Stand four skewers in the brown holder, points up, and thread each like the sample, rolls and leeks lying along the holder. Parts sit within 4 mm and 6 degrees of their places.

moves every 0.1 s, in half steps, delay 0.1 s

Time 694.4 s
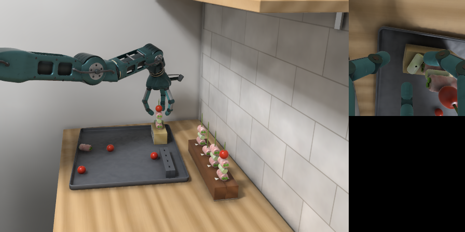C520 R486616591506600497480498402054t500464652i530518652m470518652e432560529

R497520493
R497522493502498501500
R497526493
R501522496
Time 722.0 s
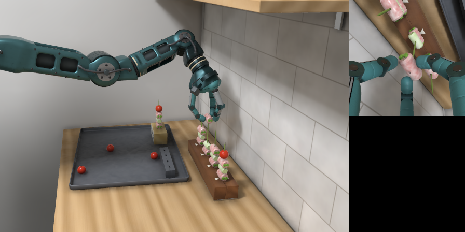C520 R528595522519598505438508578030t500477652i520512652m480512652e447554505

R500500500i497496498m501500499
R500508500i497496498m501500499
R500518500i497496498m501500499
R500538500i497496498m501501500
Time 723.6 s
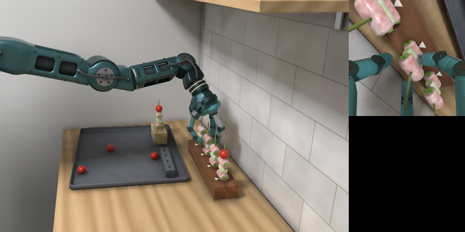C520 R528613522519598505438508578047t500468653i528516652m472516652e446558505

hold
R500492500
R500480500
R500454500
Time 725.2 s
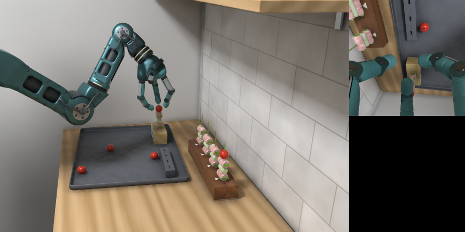C520 R483590535518597515410511541036t500474652i523513652m477513653e425585509

R380584535500464500500
R380594535500464500500
R383596534500464500500
R401592529500468500500
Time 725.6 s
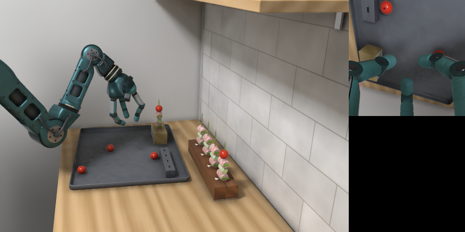C520 R457608543515597519402512516036t500474652i523513652m477513653e405601503

R419584523502476501500
R449562514502484501500
R474538506502492501500
R491516503502496501500
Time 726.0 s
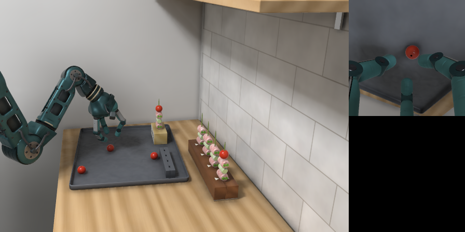C520 R442623547512597521401512500036t500474652i523513652m477513653e389610493

hold
R500500500500500500500
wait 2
R500506500
R503516499
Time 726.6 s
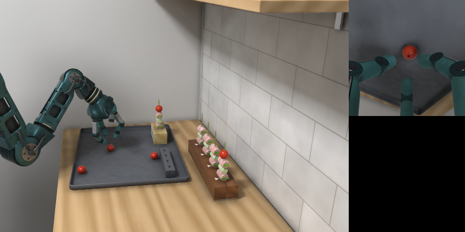C520 R441625548512597522401512499036t500474652i523513652m477513653e388611491

R504528501
R504538501
R503538499
R501530498t500502500i499499500m502499500
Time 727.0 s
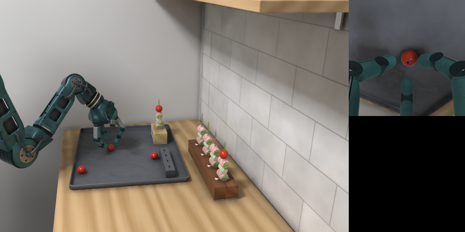C520 R442630548511597521401512499036t500474652i523513652m477513653e386611489

R501518498t500507500i494497500m507496500
R500510500t500512500i490494500m511494500
R500504500t500512500i490494500m511494500
Rt500505500i491495500m505497500
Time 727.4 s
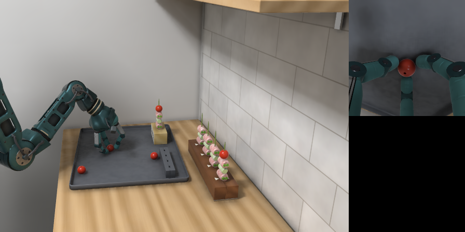C520 R442635548511597521401512499022t500482653i518510653m483510653e385612487

Rt500502498i496498498m505497497
Rt500504497i495497496m507496495
hold
R502494501m506497497
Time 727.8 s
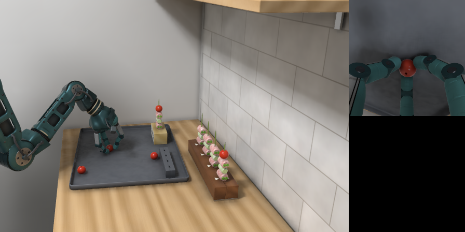C520 R442635547512597522401512499020t500482653i517510653m484509653e385612487

R500482500t500504498
R507456500
R517430500498502499500
R544412499497508501500
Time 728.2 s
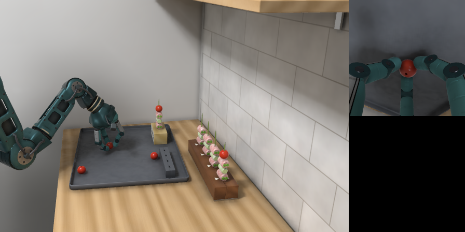C520 R443630548512597522401512499020t500482653i517510652m484509653e387611489

R569406498499512502500
R593404498499514502500
R606402497497516501500
R613406497496518499500
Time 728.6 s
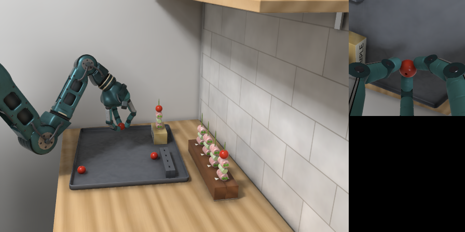C520 R456611547513597520401512507020t500482652i517510652m484509653e401604502

R614416495497520501500
R614440495497520501500
R614468495498518499500
R613488497498518499500
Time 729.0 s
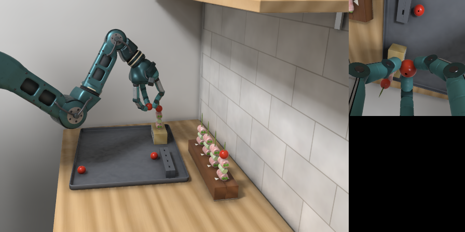C520 R481594546514598516403511520020t500482652i517510652m484509653e421587511

R613498497498518499500
R615502498499518497500
R612502498499518497500
R598502498499516497500
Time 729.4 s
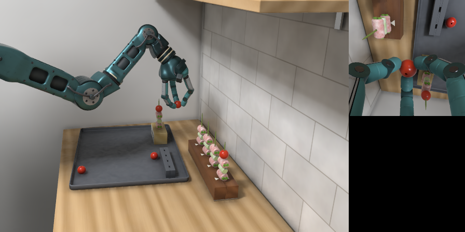C520 R505592545515598512406511532020t500482652i517510652m484509653e434572512

R580502499499514497500
R550502500499510497500
R526500501
R509502504
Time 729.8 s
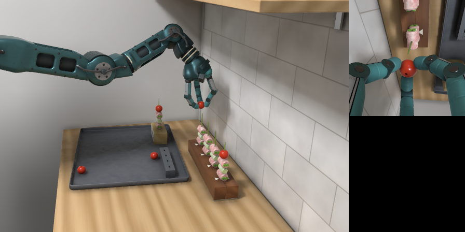C520 R523592544516598509410511542020t500482652i517510652m484509653e443554513

hold
hold
R500502500
hold
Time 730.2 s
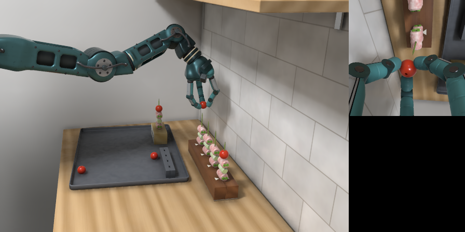C520 R524592544517598509410512542020t500482652i517510652m484509653e443553513

R498502496
R498506492
R496508488501500503500
R496508488
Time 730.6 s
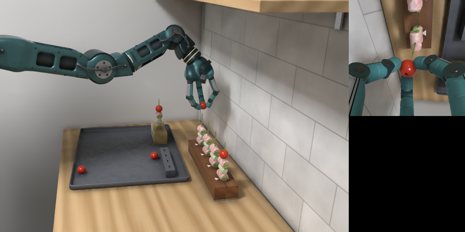C520 R524593544517598509410512542020t500482652i517510652m484509653e443555512

R498508492
R499508497
R500508500
R500510500
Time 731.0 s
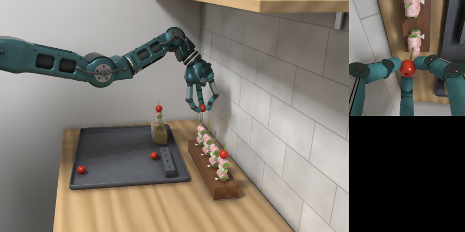C520 R523594542516598509410511542020t500482652i517510652m484509653e443557511

hold
hold
R500500500
hold
hold
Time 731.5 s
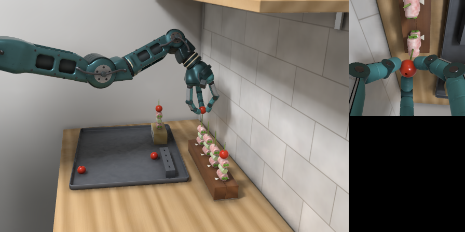C520 R523596542516598509410511542020t500482652i517510652m484509653e443557511

R500508500
R500518500
R498536499
R498552499
R500550500
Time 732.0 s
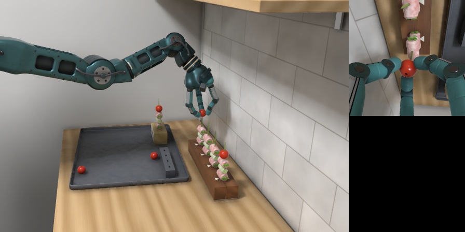C520 R523600542516598509410511542020t500482652i517510652m484509653e442559511

R500534500t500503499i496497498m504497498
R500516500t500501499i498499499m502499499
R500506500t500499500i501500500m499500500
Rt500499500
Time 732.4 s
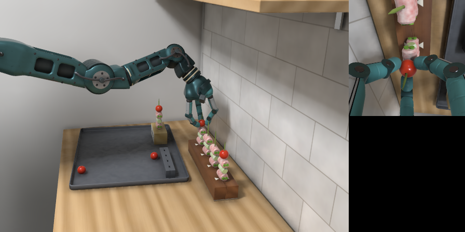C520 R523608542516598509410511542021t500482653i517510653m484509653e442562510

Rt500498500i502501500m498501500
Rt500498500i502501500m498501500
Rt500495500i504502500m495503500
Rt500495500
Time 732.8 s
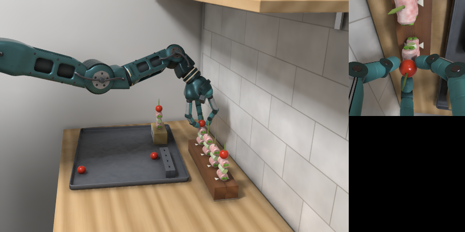C520 R523608542516598509410511542026t500479652i519511653m482510653e442562510

hold
hold
R500492500e500490500
R500476500e500474500
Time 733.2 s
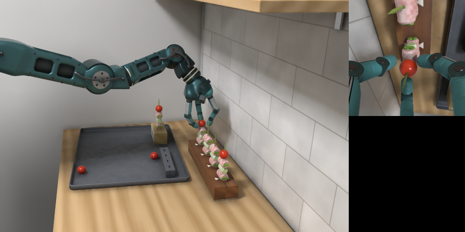C520 R523608542516598509410511542034t500475653i522513653m478513653e442562510

R500460500e500460500
R498454499e500456500
R498456499e500454500
R500466500e500462500
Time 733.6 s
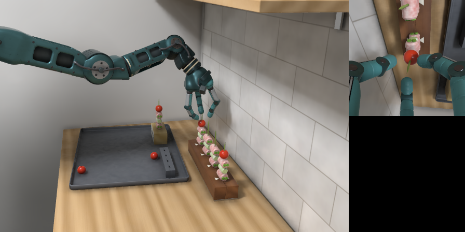C520 R523599542516598509410511542034t500475653i522513653m478513653e442554510

R500482500
hold
hold
hold
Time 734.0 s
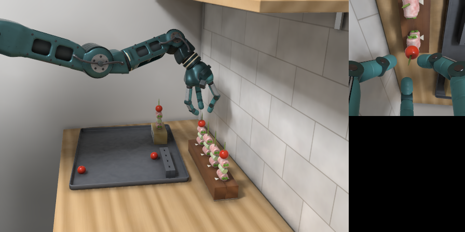C520 R523596542516598509410511542034t500475653i522513653m478513653e441550510

hold
R494488498500502500500t500499500i501500500m499501500
R485478497497504501500t500497500i503501500m497502500
R460484492494510501500t500497500
R432500486491518499500
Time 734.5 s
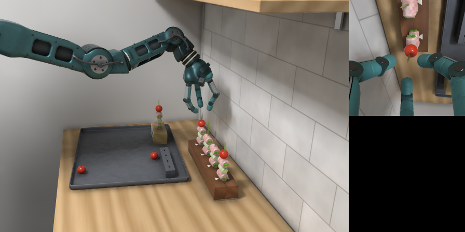C520 R522593541516598509411511543036t500474653i523513653m477513653e441551511

R410530480487524498500
R395562477486528500500
R386588476484528502500
R389602475483528500500m500500499
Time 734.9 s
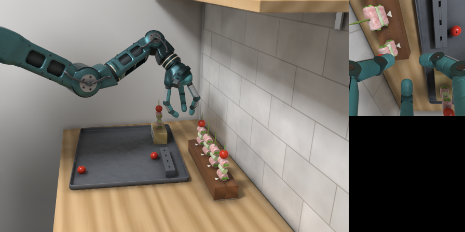C520 R504599538518598498419516556040t500472653i525514653m475514653e429567511

R402604477484526502500
R420596482487522501500
R448568487492514502500
R474538492494508501500
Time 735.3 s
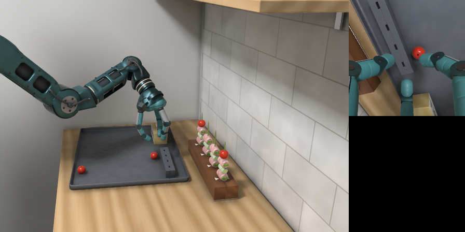C520 R482622532516597484431523569040t500472653i525514653m475514652e413582508

R489516498
hold
hold
hold
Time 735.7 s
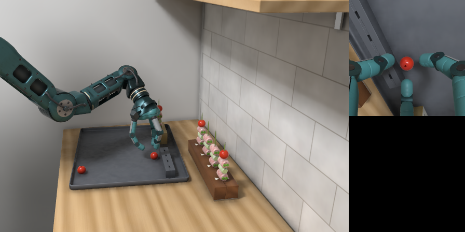C520 R480625532516597482433524570040t500472653i525514653m475514652e412583508

R502508501
R501520503
R499532504502500501500
R499538504
R499536502
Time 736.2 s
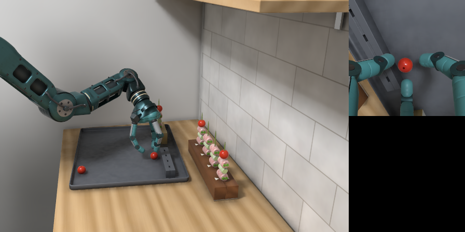C520 R480629532515597483433523570040t500472653i525514653m475514652e412583508

R499528502t500503500i497498500m502499500
R499516502t500509500i492495500m507496500
R500506500t500512500i489494500m510494500
R500502500t500508500i495497499m510494500
